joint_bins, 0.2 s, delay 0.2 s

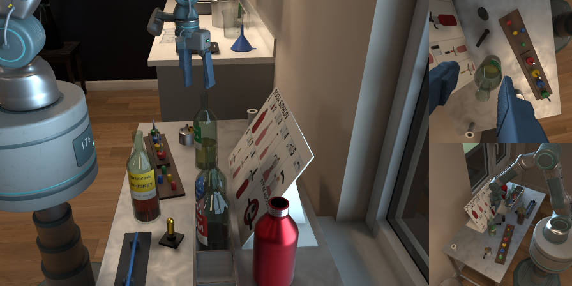R joints -9 19 121 0 40 -54, 471 66 311, 0 0 -100, -89 45 0, 55. Torso joints 306. Base. Camera 581 -978 707, -4 87 -50, 100 3 -1

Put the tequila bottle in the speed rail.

124 137 125 128 122 132 156 128 128 128 128
